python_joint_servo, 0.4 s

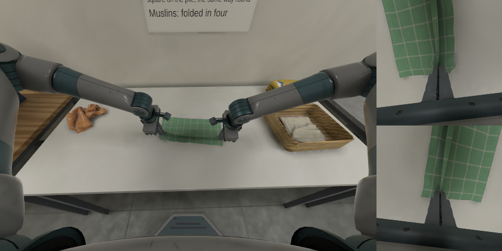R joints 103 38 -124 128 -116 63 11, 531 -172 26, 28 3 -96, 96 -7 27, 2. L joints 104 34 -125 122 68 -56 0, 564 146 27, 26 -9 -96, -96 5 -27, 2. Torso joints 654. Base. Head 0 49. Camera 134 0 576, 66 0 -75, 0 -100 0
right.servo_j([1.794, 0.659, -2.157, 2.239, -2.033, 1.095, 0.199])
right.gripper.move(0.002)
left.servo_j([1.816, 0.602, -2.175, 2.124, 1.184, -0.977, 0.008])
left.gripper.move(0.002)
torso.move(0.654)
base.move(0.000, 0.000, 0.000)
head.move(-0.001, 0.850)

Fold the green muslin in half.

right.servo_j([1.796, 0.663, -2.155, 2.232, -1.976, 1.084, 0.165])
right.gripper.move(0.013)
left.servo_j([1.822, 0.594, -2.179, 2.097, 1.261, -0.972, -0.050])
left.gripper.move(0.017)
head.move(-0.001, 0.848)
